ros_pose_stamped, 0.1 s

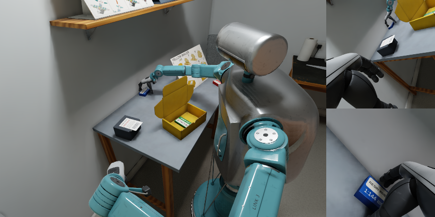R 611 -577 31, 11 -4 -99, 95 -30 11, 92, tips 15 -8 124, 21 102 125, 4 97 126. L 518 279 172, 7 -16 -98, -41 89 -17, 62, tips 15 -8 125, 21 -86 125, 4 -85 125. Base. Camera 311 590 734, 12 -79 -60, -99 -11 -5
right_pose: {position: {x: 0.6109, y: -0.5767, z: 0.0313}, orientation: {x: 0.804, y: 0.592, z: 0.032, w: 0.046}}
right_gripper: {position: 0.0923}
right_thumb: {thumb_x: 0.0149, thumb_y: -0.0081, thumb_z: 0.1243}
right_index: {index_x: 0.0215, index_y: 0.1018, index_z: 0.1254}
right_middle: {middle_x: 0.0043, middle_y: 0.0965, middle_z: 0.1258}
left_pose: {position: {x: 0.5176, y: 0.2789, z: 0.1725}, orientation: {x: -0.214, y: 0.973, z: -0.085, w: 0.019}}
left_gripper: {position: 0.0623}
left_thumb: {thumb_x: 0.0148, thumb_y: -0.0081, thumb_z: 0.1247}
left_index: {index_x: 0.0214, index_y: -0.0856, index_z: 0.1252}
left_middle: {middle_x: 0.0044, middle_y: -0.0852, middle_z: 0.1249}
base: {forward: 0.0000, left: 0.0000, turn_left: 0.000}

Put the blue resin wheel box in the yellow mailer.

right_pose: {position: {x: 0.6126, y: -0.5770, z: 0.0197}, orientation: {x: 0.804, y: 0.592, z: 0.030, w: 0.042}}
right_gripper: {position: 0.0956}
right_thumb: {thumb_x: 0.0150, thumb_y: -0.0075, thumb_z: 0.1244}
right_index: {index_x: 0.0214, index_y: 0.1017, index_z: 0.1255}
right_middle: {middle_x: 0.0042, middle_y: 0.1051, middle_z: 0.1248}
left_pose: {position: {x: 0.5186, y: 0.2782, z: 0.1721}, orientation: {x: -0.214, y: 0.973, z: -0.085, w: 0.019}}
left_gripper: {position: 0.0621}
left_thumb: {thumb_x: 0.0150, thumb_y: -0.0077, thumb_z: 0.1248}
left_index: {index_x: 0.0214, index_y: -0.0852, index_z: 0.1252}
base: {forward: 0.0002, left: 0.0000, turn_left: 0.000}
